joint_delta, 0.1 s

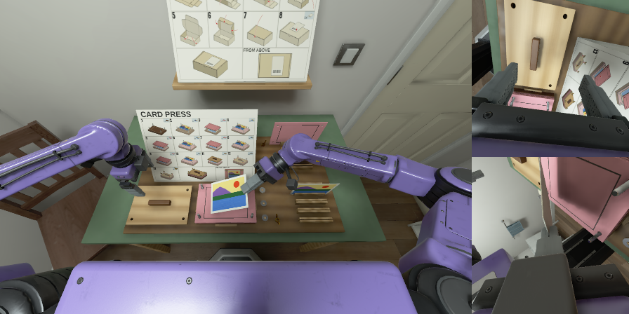R joints 71 53 85 112 -31 -64 32, 349 -32 153, -40 75 -53, 11 -53 -84, 0. L joints 100 83 73 132 -62 -102 -10, 375 299 177, 0 0 -100, 100 0 0, 94. Torso joints 821. Base. Head 0 57. Camera 120 0 703, 54 0 -84, 0 -100 0

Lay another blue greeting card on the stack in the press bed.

R503450478471501518553500 L500499500501500500501500 B500500500
